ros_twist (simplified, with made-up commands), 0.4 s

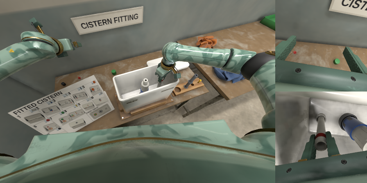R 444 -187 207, 1 0 -100, -58 81 -1, 22. L 587 334 370, 81 13 -57, 16 -99 0, 110. Base. Camera 106 -4 694, 47 -4 -88, -8 -100 0

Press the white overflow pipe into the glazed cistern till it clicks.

right_twist: {linear: {x: 0.002, y: 0.000, z: -0.015}, angular: {x: 0.00, y: 0.00, z: 0.00}}
right_gripper: {position: 0.000}
left_twist: {linear: {x: 0.000, y: 0.000, z: 0.000}, angular: {x: 0.00, y: 0.00, z: 0.00}}
left_gripper: {position: 0.110}
cmd_vel: {linear: {x: 0.000, y: 0.000}, angular: {z: 0.000}}
